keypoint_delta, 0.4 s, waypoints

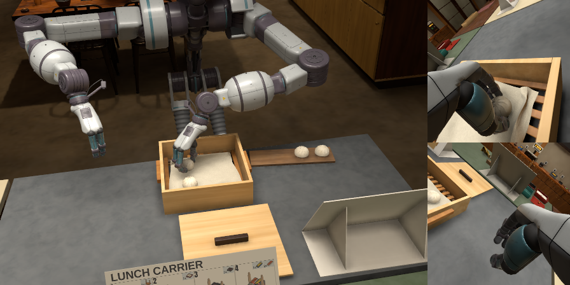R -452 921 1342, 0 100 0, 39 0 -92, 24, tips 21 35 153, 30 80 155, 6 80 154. L -151 1063 1430, 0 100 1, 60 0 80, 44, tips 22 -24 153, 29 -89 155, 5 -88 154. Base. Camera 1125, -2 56 83, 100 4 0

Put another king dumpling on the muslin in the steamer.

R500500500t500501500i500500500m500501500 L500504500491500487509499511t500498500i500503500m500501500
